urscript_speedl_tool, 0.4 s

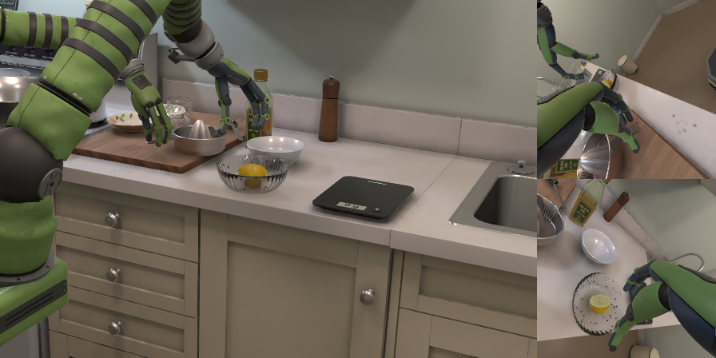R -46 455 1738, 22 94 -26, 76 0 65, 86, tips 15 -10 143, 23 91 144, 6 91 144. L -252 532 1902, 20 97 17, -67 0 74, 37, tips 15 -15 147, 23 -66 144, 6 -67 144. Camera 605, 1 31 95, 100 -4 0

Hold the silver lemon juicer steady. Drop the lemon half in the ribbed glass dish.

speedl(in_tool([-0.023, -0.037, -0.033, 0.00, 0.00, 0.00]), a=5) # right
rq_move(70) # right
set_thumb([0.000, 0.000, 0.000]) # right
set_index([0.000, 0.000, 0.000]) # right
set_middle([0.000, 0.000, 0.000]) # right
speedl(in_tool([0.002, -0.002, -0.155, 0.00, 0.00, 0.00]), a=5) # left
rq_move(167) # left
set_thumb([0.000, 0.000, 0.000]) # left
set_index([0.000, 0.000, 0.000]) # left
set_middle([0.000, 0.000, 0.000]) # left
